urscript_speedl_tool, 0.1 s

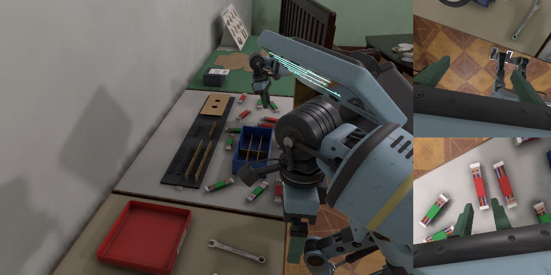R 251 688 1297, 26 96 -12, -43 1 -90, 33. L 133 451 376, 0 100 0, 15 0 99, 110. Base. Camera 781, -2 55 83, 100 4 0

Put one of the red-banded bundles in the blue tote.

speedl(in_tool([-0.026, -0.003, 0.013, 0.00, 0.00, 0.00]), a=5) # right
rq_move(178) # right
speedl(in_tool([0.000, 0.000, 0.000, 0.00, 0.00, 0.00]), a=5) # left
rq_move(0) # left
set_base([0.000, 0.000, 0.00])
